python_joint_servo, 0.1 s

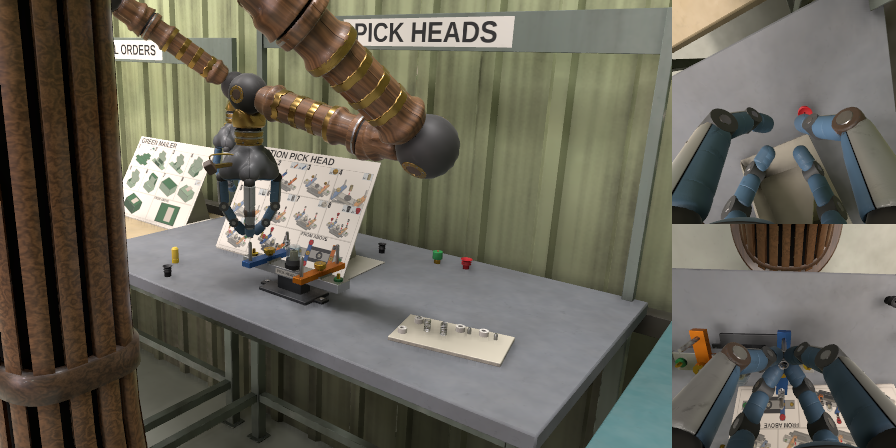R joints 36 52 -109 133 50 -103 52, 359 -4 149, 0 0 -100, 69 73 0, 10, tips 0 -15 179, 14 0 179, 0 14 179, -14 0 179. L joints 51 94 -125 92 93 -55 -121, 686 396 139, 0 0 -100, 93 36 0, 42, tips 0 31 179, 31 0 178, 0 -30 179, -30 0 179. Torso joints 532. Base. Camera -524 -940 507, 76 60 -26, 63 -78 3
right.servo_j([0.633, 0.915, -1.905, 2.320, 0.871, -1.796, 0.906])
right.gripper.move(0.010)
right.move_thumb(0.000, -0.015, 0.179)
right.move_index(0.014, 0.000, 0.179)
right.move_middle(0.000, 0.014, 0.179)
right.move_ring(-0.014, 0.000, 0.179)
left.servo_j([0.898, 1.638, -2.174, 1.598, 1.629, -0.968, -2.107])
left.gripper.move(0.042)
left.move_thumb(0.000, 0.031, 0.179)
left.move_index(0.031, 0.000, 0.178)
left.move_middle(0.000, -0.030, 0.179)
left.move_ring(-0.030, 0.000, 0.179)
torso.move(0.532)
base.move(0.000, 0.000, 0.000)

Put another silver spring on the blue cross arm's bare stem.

right.servo_j([0.626, 0.928, -1.913, 2.314, 0.875, -1.779, 0.915])
right.gripper.move(0.000)
right.move_thumb(0.000, -0.011, 0.176)
right.move_index(0.008, -0.001, 0.176)
right.move_middle(0.000, 0.009, 0.177)
right.move_ring(-0.007, 0.000, 0.176)
left.servo_j([0.898, 1.638, -2.174, 1.596, 1.629, -0.968, -2.108])
left.move_thumb(0.000, 0.032, 0.179)
left.move_index(0.031, -0.001, 0.179)
left.move_middle(-0.001, -0.031, 0.179)
